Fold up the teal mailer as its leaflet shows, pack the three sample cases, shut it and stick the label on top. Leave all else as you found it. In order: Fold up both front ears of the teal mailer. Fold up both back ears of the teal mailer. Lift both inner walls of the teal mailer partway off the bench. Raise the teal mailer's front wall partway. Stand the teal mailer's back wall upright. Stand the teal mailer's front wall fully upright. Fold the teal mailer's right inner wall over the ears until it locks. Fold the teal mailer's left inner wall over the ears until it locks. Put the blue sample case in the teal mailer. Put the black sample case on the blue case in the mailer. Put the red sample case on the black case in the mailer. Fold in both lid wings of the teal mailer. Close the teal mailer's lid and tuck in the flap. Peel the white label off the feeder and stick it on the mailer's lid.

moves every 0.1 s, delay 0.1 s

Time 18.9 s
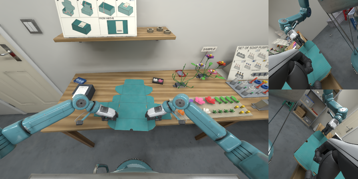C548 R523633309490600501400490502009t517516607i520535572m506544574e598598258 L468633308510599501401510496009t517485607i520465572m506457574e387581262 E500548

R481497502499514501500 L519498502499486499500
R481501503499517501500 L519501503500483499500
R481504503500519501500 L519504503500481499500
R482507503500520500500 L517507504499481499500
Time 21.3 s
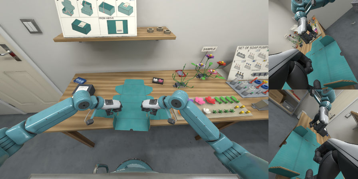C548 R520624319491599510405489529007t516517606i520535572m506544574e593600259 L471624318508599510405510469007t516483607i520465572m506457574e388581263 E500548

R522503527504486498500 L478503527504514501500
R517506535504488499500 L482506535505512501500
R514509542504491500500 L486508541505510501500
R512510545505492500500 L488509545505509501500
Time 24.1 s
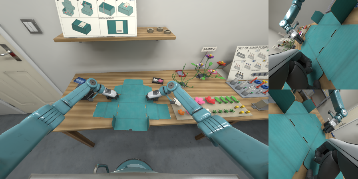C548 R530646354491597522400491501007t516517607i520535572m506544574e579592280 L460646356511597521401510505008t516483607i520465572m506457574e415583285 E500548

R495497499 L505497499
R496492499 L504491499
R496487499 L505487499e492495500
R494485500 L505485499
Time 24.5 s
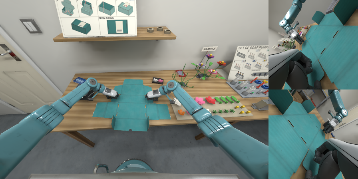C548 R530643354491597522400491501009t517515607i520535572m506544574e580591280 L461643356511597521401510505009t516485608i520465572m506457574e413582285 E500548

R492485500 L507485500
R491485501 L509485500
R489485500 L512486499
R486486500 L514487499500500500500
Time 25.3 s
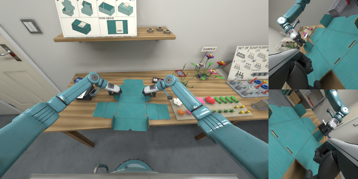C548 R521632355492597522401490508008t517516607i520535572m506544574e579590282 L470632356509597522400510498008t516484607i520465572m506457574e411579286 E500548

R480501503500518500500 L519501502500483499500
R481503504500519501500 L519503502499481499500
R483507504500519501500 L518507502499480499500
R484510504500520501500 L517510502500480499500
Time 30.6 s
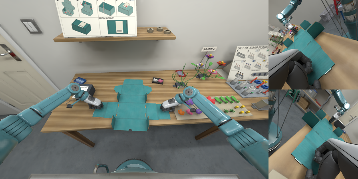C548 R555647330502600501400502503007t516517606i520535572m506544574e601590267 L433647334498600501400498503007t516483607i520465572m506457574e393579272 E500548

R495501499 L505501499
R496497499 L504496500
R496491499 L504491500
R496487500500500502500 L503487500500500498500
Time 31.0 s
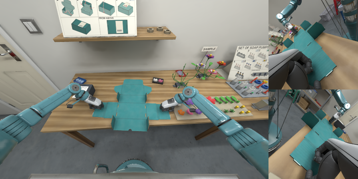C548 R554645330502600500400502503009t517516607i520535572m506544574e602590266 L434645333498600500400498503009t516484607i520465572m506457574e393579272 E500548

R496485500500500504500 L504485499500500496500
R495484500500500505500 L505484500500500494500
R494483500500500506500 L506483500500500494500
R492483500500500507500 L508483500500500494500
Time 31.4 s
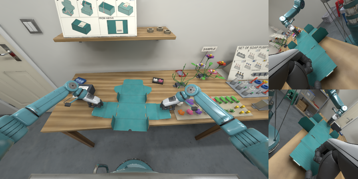C548 R553639330496600500400496503009t517515608i520535572m506544574e603589266 L435639333504600501400504503009t517485608i520465572m506457574e391578271 E500548

R492485500500500506500 L509485499499500494500
R493491500500500504500 L507491499499500495500
hold
hold
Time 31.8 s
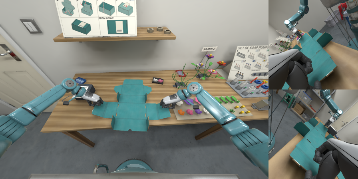C548 R551635330491600501400491503009t517515607i520535572m506544574e603589266 L437635333510600500400510503009t516485607i520465572m506457574e390577271 E500548

L503500500
hold
R495497500500499501500 L505497500
R492493500 L508493499
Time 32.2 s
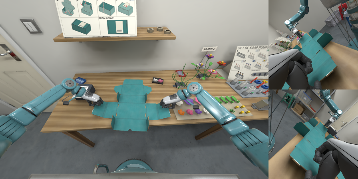C548 R551635330491600501400491503009t517515607i520535572m506544574e603589266 L437634333510600500401510503009t517485607i520465572m506457574e390577271 E500548

R489490500 L511490499500501499500e498495502
R488490500500500501500 L512491499
R495493500500500502500 L505494500500500498500
R507498500500500504500 L493499500500500496500
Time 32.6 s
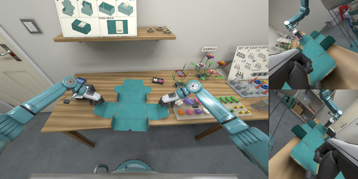C548 R548631330490599501401490503008t517517607i520535572m506544574e603589267 L441631333511599500401511503008t516484607i520465572m506457574e389576271 E500548

R518507499500500505500 L482507501500500495500
R524518499500500506500 L476518501499500494500
R520527499500500507500 L480527501499500493500
R512530500500500507500 L488530501500500493500
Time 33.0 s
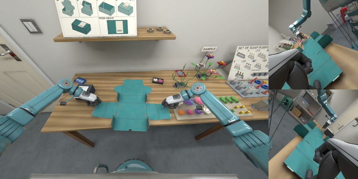C548 R556637330481598501402481503007t516517607i520535572m506544574e604590264 L433637333519598499402519503007t516483607i520465572m506457574e391578270 E500548

R503525500500500506500 L497525500500500495500
R497515500 L503515500
R494506500 L506506500500500499500
R491505500500500501500 L508502500500500499500
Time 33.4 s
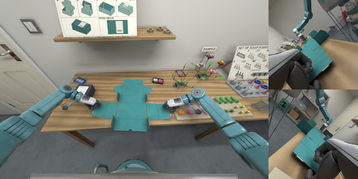C548 R556643330476597501403476503007t517517607i520535572m506544574e602592264 L433644333525597499403525503007t516483607i520465572m506457574e395581272 E500548

R493501500500500504500 L506497500500500497500
R497492500500500506500 L504490500500500495500
R496480499500500507500 L503480499500500494500
R492469500500499506500 L507469499500500494500
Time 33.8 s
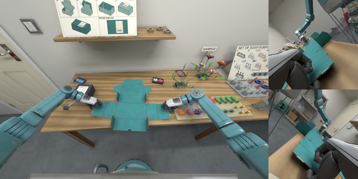C548 R553640330469595501405469503007t516517607i520535572m506544574e601592263 L436640333530595499405530503007t516483607i520465572m506457574e394581271 E500548

R487464501500500504500 L512464500500500496500
R483463501500500502500 L517464499e489489498
R479466500 L521465499
R475468501 L525467499
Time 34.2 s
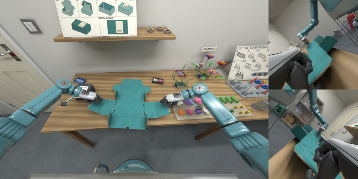C548 R546625330466594501406466503007t516517607i520535572m506544574e603591264 L442625333533594500406533503007t516483607i520465572m506457574e390578269 E500548

R472471501 L528471499
R471473501 L529473499500500499500
R469476501 L531477499
R468481501 L532481499
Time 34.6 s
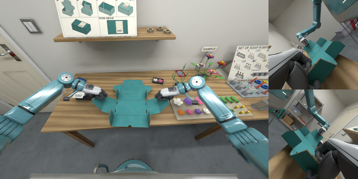C548 R534614330466594501406466503007t516517607i520535572m506544574e600590269 L454614332534594500406534503008t516483607i520465572m506457574e390576271 E500548

R469486501 L531486499
R470489501 L530489498
R486495500i499499499 L514496499
R515504500i499498499 L486504501i501502500e494497497
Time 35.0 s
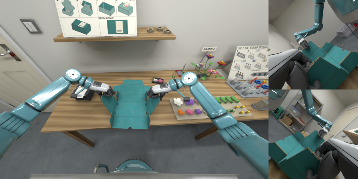C548 R524609330466594501406466503008t516516607i520536572m506544574e595590273 L465609332534594500406534503009t516484607i520464572m506457574e393577274 E500548

R535513499i498497498 L465513502i501502499
R541520498 L459519502
R539525498i500499500 L461525501
R537530499i501501501 L463530501i499499500
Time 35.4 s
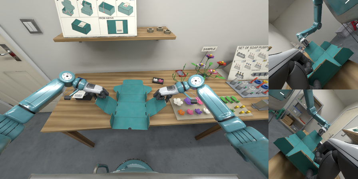C548 R539617330466594501406466503006t516517607i518533571m506544574e601590267 L450617333534594500406534503007t516483607i521466572m506457574e389576270 E500548

R533529499i501502501 L467529501
R528524499 L472525501
R523513499500500498500e509495496 L477513501500500502500
R520500499500500497500 L480499501500500503500
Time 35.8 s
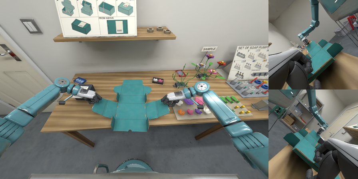C548 R551626330466594501406466503007t516517607i519535572m506544574e605590263 L438626333534594500406534503007t516483607i520465572m506457574e389578269 E500548

R514486499500500495500 L486485500500500505500
R504475498500500494500 L496475498500500506500
R493470497500500494500 L507471496500500506500e488484498
R484470496499500494500 L515471495500500506500
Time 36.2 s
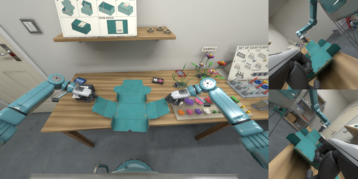C548 R554618329473596501404473503007t516517607i519535572m506544574e609585264 L435618332527596500404527503007t516483607i520465572m506457574e385573268 E500548

R476473496499500493500 L523473494500500507500
R468477496500500493500 L531476493500500507500
R472483496500500495500 L528483494500500505500
R485492498 L515492497
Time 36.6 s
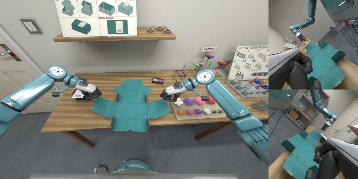C548 R542608327483599501401483503007t516517607i519535572m506544574e607583269 L446608330517599500402517503007t516483607i520465572m506457574e384569270 E500548

hold
hold
hold
Lt500500501i500501505
Lt501504508i501497527
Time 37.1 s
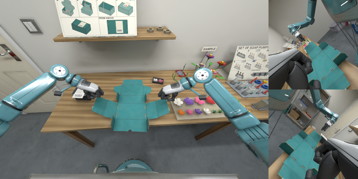C548 R542608327483599501402483503007t516517607i519535572m506544574e606583270 L446608329517598500402517503007t516483607i520465573m506457574e384569270 E500548

Lt503513515i501471550
Lt501523515i498441546
Lt499524508i496437522
Lt498514501i495460501
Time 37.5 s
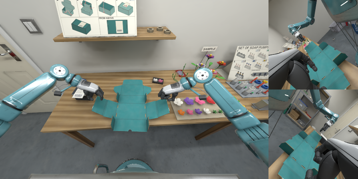C548 R542608327483598501402483503007t516517607i519535572m506544574e606583269 L446608329518598500402518503056t517505624i518413628m506457574e384569270 E500548

Lt498507499i497482496
hold
hold
Ri500500501
Rt501498504i500499513m500500504
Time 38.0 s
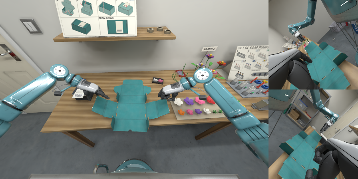C548 R542608327483599501402483503007t516517607i519535572m506544574e606583269 L446608329518598500402518503072t515512623i516395624m506457574e384569270 E500548

Rt502491513i501510540m499502521
Rt500481516i502546552m498522542
Rt499475511i502567536m498555544
Rt500481504i500555511m499553527
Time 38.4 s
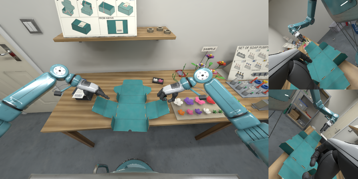C548 R542608327483599501402483503040t517503622i521562624m505554609e606583269 L446608329518598500402518503072t515512623i516395624m506457574e384569270 E500548

Rt499491500m500539507
Rt498496499i500511497m500517500
hold
Rm500503500
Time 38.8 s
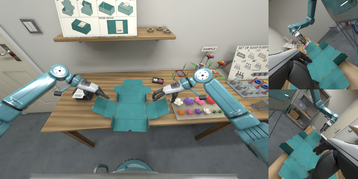C548 R542608327483599501402483503096t516489623i521604625m504605625e606583269 L446608329518598500402518503072t515512623i516395624m506457574e384569270 E500548

R498501497501500499500t500511502i500494501m500493500 L504500500t500495501i500510501
R493503491502500498500t500517502i500488501m500489500 L512501500501499501500t500489501
R490505487503500497500t500516501i500488501m500489500 L518502500501498502500t500492501i500508501
R489506485504500497500t500511500i500489500m500488500 L520503500501497503500t500494500
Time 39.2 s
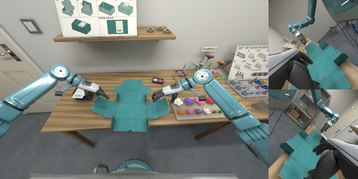C548 R540609325485599503401485503081t515500625i521596626m504597625e607584268 L449608329517599501401517502059t516505624i516405625m506457574e386570271 E500548

R489506485504501497500t500510500i500489500m500488500 L520503500501497503500t500495501i500506501m500500499
R489506485504501496500t500513500i500490500m500488500 L520502499502498502500t499498500i499500500m500499500
R489505486504500496500t500512500i500489500m500488500 L520502499502498502500m500500501
R489505486504500497500t500510500i500489500m500488500 L519503500501497502500m500500501
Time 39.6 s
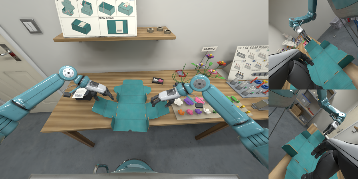C548 R536611319490599509401490503053t515515625i521583626m504583626e608586264 L458609329513599503401513499053t515500625i515407626m506456574e388571273 E500548

R489506486503500497500t500509500i500488500m500487500 L519503500501497502500i500499500
R489506485503501497500t500502499i500497499m500498499 L520503499501498502500
R489505485504501496500t501516496i500489497m500494498 L520503499501498502500
R489506485504500496500t500502500i500496500m500497500 L520503500502498502500
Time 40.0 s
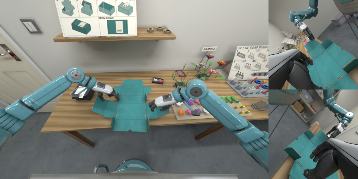C548 R532613313495599514400494503033t515524624i521572625m504572625e608588262 L466610329509599505401510496055t515500624i515405626m506456575e392573276 E500548

R489506486504500497500t500508498i500494499m500496499 L519503500502497502500
R489506486503500497500t502520493i499486496m500491498 L519502500501497502500e509500508
R489505486503500497500t500500501i500499500m500499500 L519502499501498502500
R489506485504500496500t501507499i500495500m500497500 L520503499502498502500
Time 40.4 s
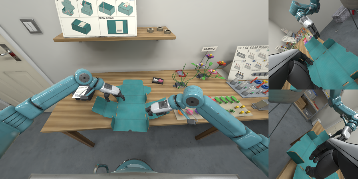C548 R527616307500598519400500503005t516541620i520558622m504564623e606590261 L474612330506600507401506492055t515500624i515405626m506456575e396573279 E500548

R489506485504501496500t499485504i501509503m500504502 L520503499502498502500
R489506486504501497500t499489502 L519502500501497502500
R489506486504500497500 L519503500501497502500
R489506485504500496500 L520503500501498502500
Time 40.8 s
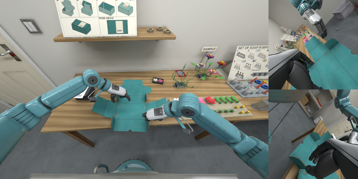C548 R523618301505597525400504504023t515529624i521566625m504567625e603593259 L482613330502600509401503488055t515500624i515405626m506456575e401575283 E500548

R489505485503500496500 L520503499501498502500
R489505486503500497500 L520503499501498502500
R491505489503501498500 L515502500501498502500
L507501500501499501500
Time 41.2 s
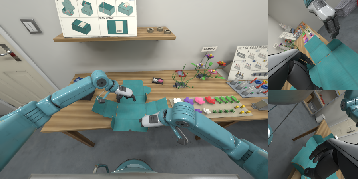C548 R519621296510595530401509505026t515526624i521567625m504567625e599597257 L490614329499599510401501486055t515500624i515405626m506456575e407576286 E500548

hold
R500500500 L500500500
hold
R501502501 L500502500
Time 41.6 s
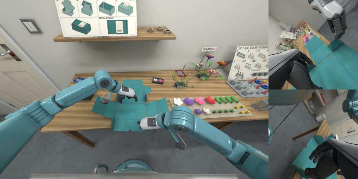C548 R518621295511595531401509506026t515526624i521567625m504567625e599597257 L491614329499599511401500485055t515500624i515405626m506456575e408576286 E500548

R502511503500499499500 L500517500
R503520506 L499533500
R503522507500500500500 L500542500
R503519507 L500541500
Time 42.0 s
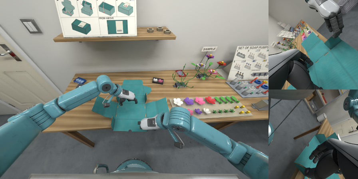C548 R519627297511595531401510505026t515526624i521567625m504567625e600597255 L491625330499599510401500485055t515501624i515405626m506456575e409581283 E500548

R502515505 L500538500
R502513504 L500533500
R501512504 L500524500
R501511504 L500516500
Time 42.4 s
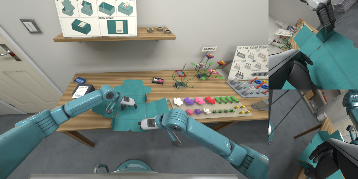C548 R520633299511595531401510505026t515526624i521567625m504567625e601598254 L491639330499599510401500485055t515500624i515405626m506456575e411586280 E500548

R501507502 L500512500
L500511500
L499512500
L498516500
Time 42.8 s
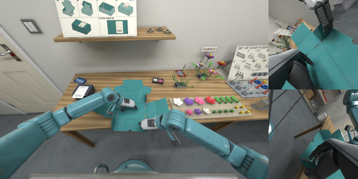C548 R520635300511594531401510505026t515526624i521567625m504567625e601598254 L491642330499599511401501485056t515503624i515407626m506456575e412587280 E500548

L498517500
Lt501496501
Li501497499
Lt501494501
L496517499
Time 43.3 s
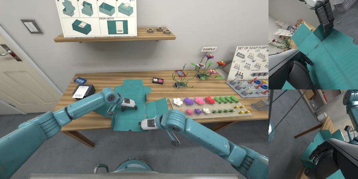C548 R520635300511594531401510505026t515526624i521567625m504567625e601598254 L492642331500599512401501485057t515504624i515408625m506456575e412587281 E500548

Lt500493501i500496499
Lt500492501i500496500
R499500503
Lt500491501i500496500
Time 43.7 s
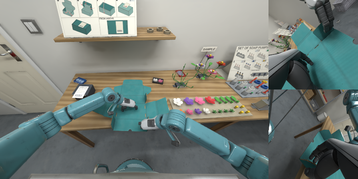C548 R520635300511594531401510505026t515526624i521567625m504567625e601598254 L492642331499599512401501485057t515503624i515407625m506456575e412587281 E500548

R500501503
hold
Lt501491502i501496500
Lt501490502
Rt500505500i500495500m500495500
hold
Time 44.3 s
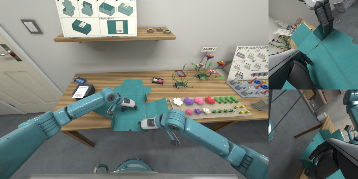C548 R520635300511594531401510505024t515527624i521566625m504566626e601598254 L491642331499599512401501485056t515502625i515406626m506456575e412587281 E500548

Ri500495500m500495500 Lt500493501i500502500m500500499
Rt500504500i500495500m500495500 Lt500489501i500510501m500500497
Ri500495500m500495500 Lt501482501i501516501
Rt500503500i500494500m500494500 Lt501481501i501516501m500500497
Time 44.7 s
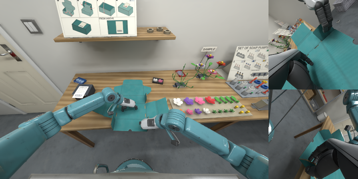C548 R520635300511594531401510505011t515533624i521559626m504559626e601598254 L492642330499599512401501485057t515504624i515408626m506456572e412587281 E500548

Rt500504500i500494500m500494500 Lt501482502i501514501m500500497
Rt500504500i500494500m500494500 Lt501484502i501512501m500500497
Rt500504500i500495499m500495499 Lt501485501i501511500m500500497
Rt500504500 Lt501484501i501512501m500500497
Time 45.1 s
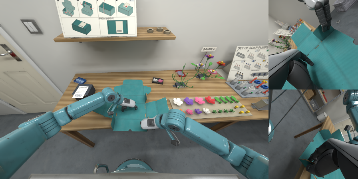C548 R520635300511594531401510505002t515536624i522553626m504552626e600598254 L492642330500599512401501485056t515504624i515409626m506456569e412587281 E500548

Rt501514495i499490496m500495497 Lt501482501i501514501m500500497
Rt503529487i498481491m501491495 Lt501484501i501511501m500500497
Rt505538477i497474485m501487492 Lt501487501i501508500m500500497
Rt505537478
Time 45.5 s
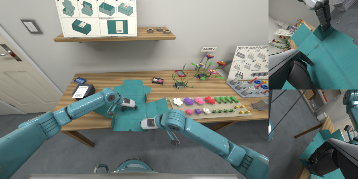C548 R520635300511594531401510505000t515539624i520551625m505552625e600598254 L492642330500599512401501485057t515504624i515408626m506456565e412587281 E500548

Ri498473485m500485492 Lt501488502i501507501m500499498
Lt501490501i501504501
Lt500491501i500503501m500500501
Lt500493501i500502501m500500503
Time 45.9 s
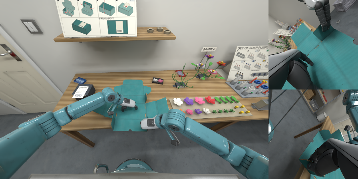C548 R520635300511595531401509505000t515539623i521551625m503551625e601598254 L492642330499599512401501485057t515504624i515408626m506455563e412587281 E500548

Lt500494501i500501500m500501504
Lm500501504
Lt501491501i501504500
R501500502 Lt501492501i501502501m500500501
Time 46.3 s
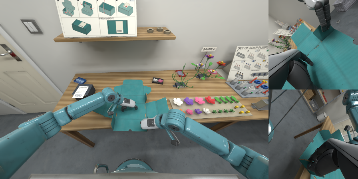C548 R519635300510595531401509505000t515539623i521551625m503551625e600598254 L492642330499599512401501485056t515504624i515408625m506457568e412587281 E500548

R500496504501500499500 Lt501493501i501501501
R499493506502500499500 Lt501494501m500500501
R499491508 Lt500495501i501500500
R500490509502501500500 Lt500494501i500501500m500500502
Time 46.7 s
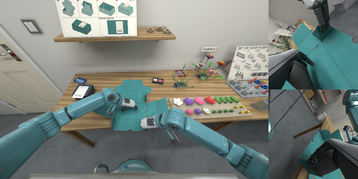C548 R519633302511594532401510505000t515539624i521551625m503551625e600598256 L492642330500599512401501485056t515504624i515408626m506457569e412587281 E500548

R500489511 Lt500492501i500503500m500499500
R500489512502500500500 Lt500493501i500502500m500500499
R500489512 Lt500494501i501501501m500500499
R500487511 Lt500495501m500500501
